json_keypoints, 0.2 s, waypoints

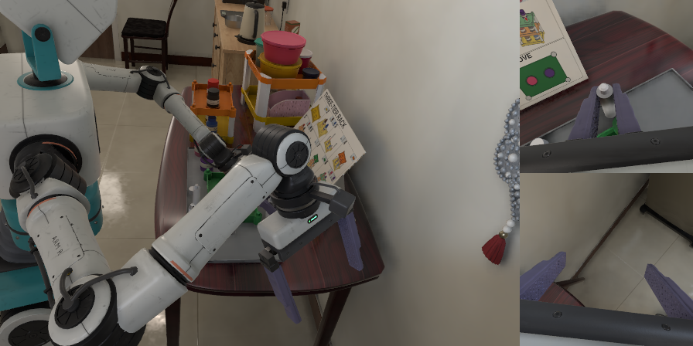R 427 -546 1110, 33 -26 -91, -94 -22 -27, 128. L 606 -77 844, 60 -48 -64, -63 -78 0, 21. Base. Camera 94 -864 1626, 41 71 -58, 90 -42 12
{"right": {"points": [387.6, -514.0, 1218.5, 496.1, -529.3, 1129.9, 357.6, -562.2, 1089.5]}, "left": {"points": [534.3, -19.2, 920.2, 593.4, -93.2, 843.7, 619.2, -61.4, 843.8]}, "base": [0.0, 0.0, 0.000]}

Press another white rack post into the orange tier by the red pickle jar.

{"right": {"points": [387.5, -514.1, 1218.2, 496.1, -529.3, 1129.6, 357.6, -562.3, 1089.1]}, "left": {"points": [534.4, -19.2, 920.8, 597.3, -88.4, 844.2, 615.4, -66.1, 844.3]}, "base": [0.2, 0.0, 0.000]}
